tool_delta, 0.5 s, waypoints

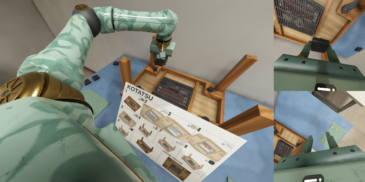R 581 188 -79, 18 98 10, 22 6 -97, 45. L 135 299 479, 12 95 28, -92 0 38, 50. Base. Head 48 50. Camera 545, 0 77 64, 100 0 0

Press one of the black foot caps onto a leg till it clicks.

R500500500500500500500 L497364435523500569490 B500500500
